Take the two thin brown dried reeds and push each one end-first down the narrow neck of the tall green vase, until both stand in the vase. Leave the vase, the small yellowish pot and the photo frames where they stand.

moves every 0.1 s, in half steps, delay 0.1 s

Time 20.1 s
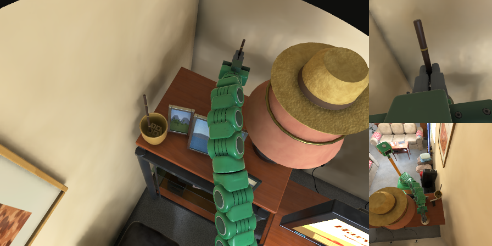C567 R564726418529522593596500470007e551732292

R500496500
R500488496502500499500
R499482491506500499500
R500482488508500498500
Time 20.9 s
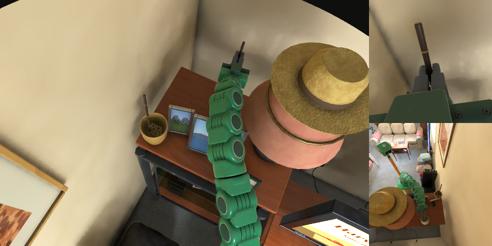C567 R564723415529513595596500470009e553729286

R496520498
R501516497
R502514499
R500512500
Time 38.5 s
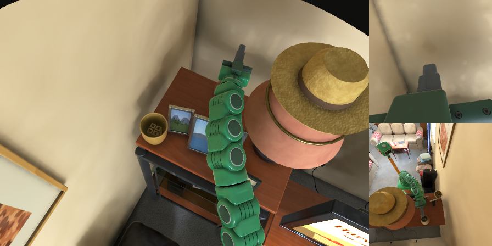C567 R561704409529498596596500471000e553725281

R500528504497500502500
hold
hold
hold
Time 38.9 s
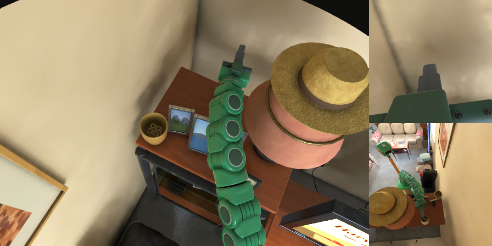C567 R561704408529496596596500471000e553725280

R500500500
R500474500494500501500
R503468505496500500500
R505482513
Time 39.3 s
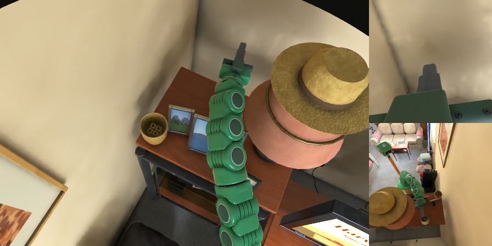C567 R562700409529499596596500471000e551726283

R506498515
R505508513
R503514510
R502514503
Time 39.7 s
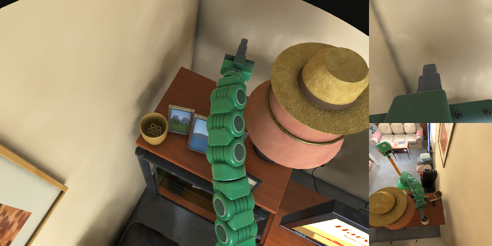C567 R563701412529499596596500471000e550728286

R501518502
R501522502
hold
hold
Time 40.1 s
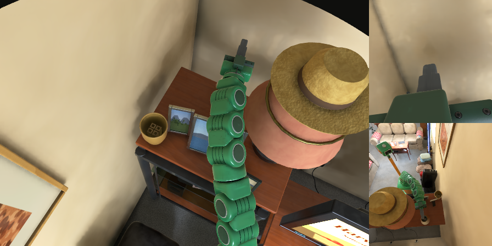C567 R563701412529497596596500471000e551728285

hold
R503510505
R503498505494502501520
R501496502
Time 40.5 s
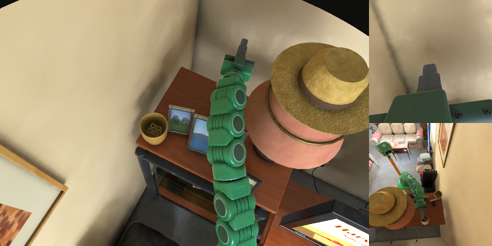C567 R563700412530499596596500470001e550729287

hold
hold
hold
R502504499
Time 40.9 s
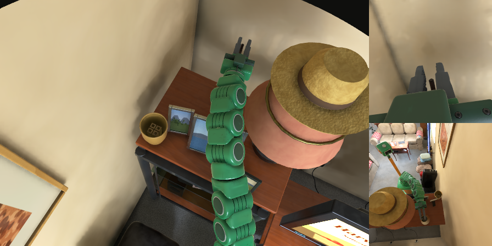C567 R563700412530500595595500470020e549729287

R502512499
R502514499
R500514500
hold
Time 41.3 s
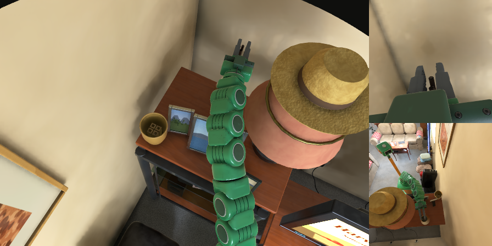C567 R563703412530499595595500470020e550728286

hold
hold
R502500499500500500495
hold
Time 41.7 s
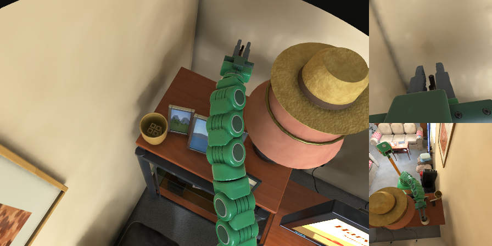C567 R563703412530500595595500470015e551728285

R500500500500500500495
hold
R500500500500500500497
hold
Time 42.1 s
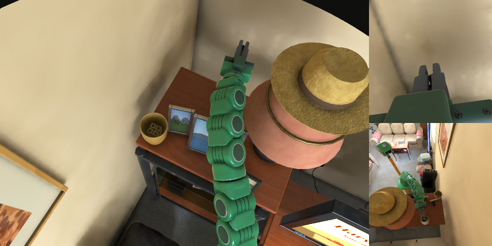C567 R563703412530499595595500470008e551728285

hold
hold
R500498500500500500497
R500494500
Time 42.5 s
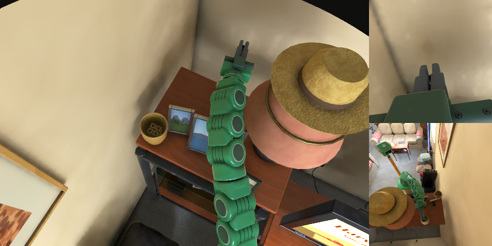C567 R563703412530500595595500470007e551728285

R500494500
R500496500
hold
hold
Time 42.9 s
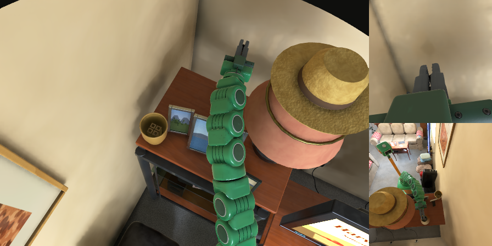C567 R563702412530500595595500470007e550728286

hold
R500504500
R500508500500500500508
hold
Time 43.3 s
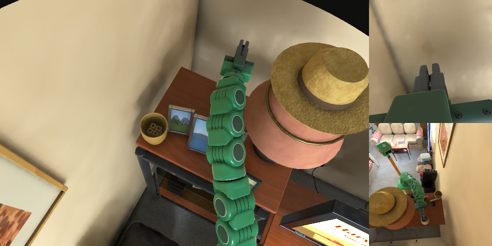C567 R563703412530500595595500470007e550728286

hold
hold
R500498500
R502486499
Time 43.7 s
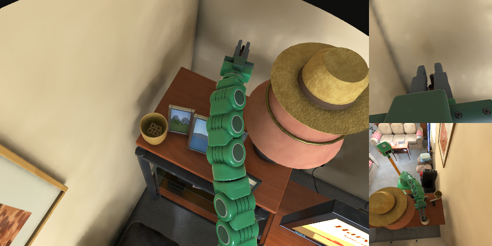C567 R563703412530500595595500470015e551728286

R502474499
R500480500
hold
hold
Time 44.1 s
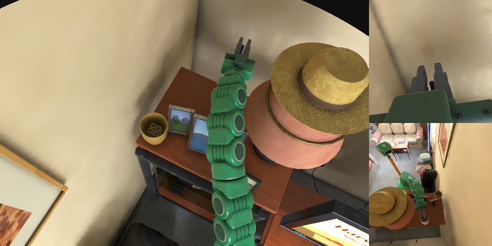C567 R563700412530500595595500470015e549729287

R499496498500500500495
hold
R500498500500500500497
hold
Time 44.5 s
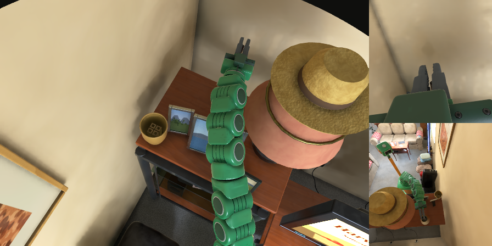C567 R563700412530500595595500470005e549728287

R500500500500500500497
hold
hold
R502504499
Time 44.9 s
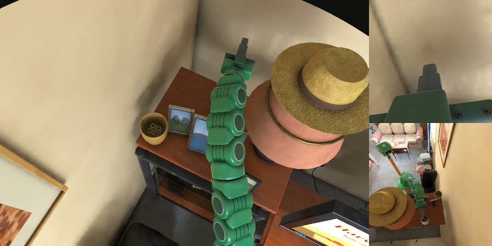C567 R563700412530500595595500470000e549729287

R502512499
R500514500
R498518501
R499520503
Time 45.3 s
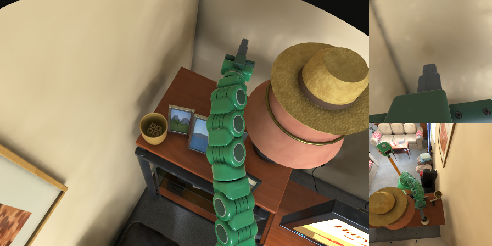C567 R563701411530499596596500470000e550728285

R500522504
hold
hold
R503526505
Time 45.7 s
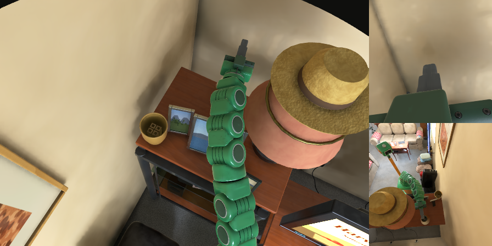C567 R563701411529498596596500470000e550728285

R503524505
R500512504
R496498498494500501500
R490490478492498502500
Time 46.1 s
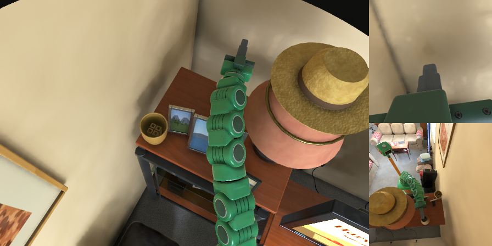C567 R563700411529499596596500471000e550728285

R483484459490496503500
R472488440486492504500
R464490426481490504540
R461494421477488504540
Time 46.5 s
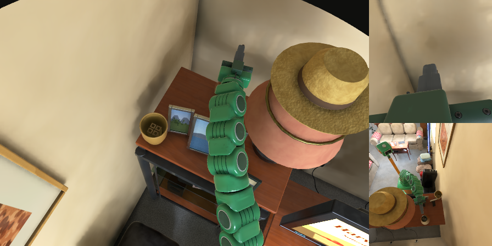C567 R557698399524509597597500476000e552719273

R458498425477488504540
R466494439481490504540
R476500459486492504532
R487500478492496502500
